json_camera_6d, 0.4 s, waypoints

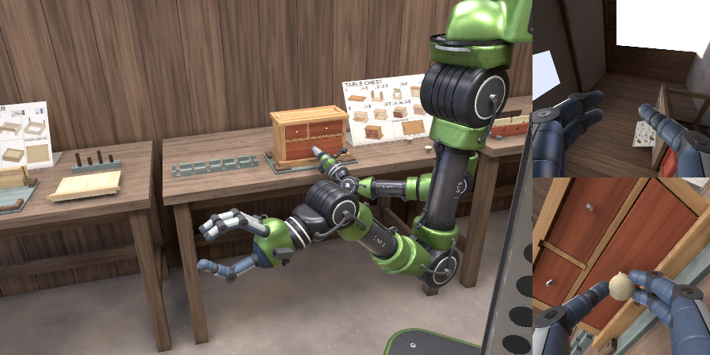R 207 -98 1672, -22 -39 89, 67 61 43, 21, tips 0 -20 145, 12 17 146, -12 18 146. L -90 113 670, -88 -1 -48, -18 94 30, 40, tips 0 29 145, 12 -28 147, -12 -28 147. Base. Camera 1489, -5 -91 -41
{"right": {"position": [0.207, -0.098, 1.672], "rotation": [0.711, -0.692, -0.128, 0.668, 0.607, 0.431], "gripper": 0.021, "thumb": [0.000, -0.020, 0.145], "index": [0.012, 0.017, 0.146], "middle": [-0.012, 0.018, 0.146]}, "left": {"position": [-0.090, 0.113, 0.670], "rotation": [-0.449, -0.349, 0.823, -0.177, 0.937, 0.301], "gripper": 0.040, "thumb": [0.000, 0.029, 0.145], "index": [0.012, -0.028, 0.147], "middle": [-0.012, -0.028, 0.147]}, "base": [0.000, 0.000, 0.000]}

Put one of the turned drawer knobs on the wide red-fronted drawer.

{"right": {"position": [0.205, -0.104, 1.681], "rotation": [0.715, -0.689, -0.119, 0.664, 0.614, 0.426], "gripper": 0.006, "thumb": [0.000, -0.011, 0.142], "index": [0.012, 0.008, 0.142], "middle": [-0.012, 0.009, 0.142]}, "left": {"position": [-0.090, 0.113, 0.670], "rotation": [-0.449, -0.349, 0.823, -0.177, 0.937, 0.301], "gripper": 0.040, "thumb": [0.000, 0.029, 0.145], "index": [0.012, -0.028, 0.147], "middle": [-0.012, -0.028, 0.147]}, "base": [0.000, 0.000, 0.000]}
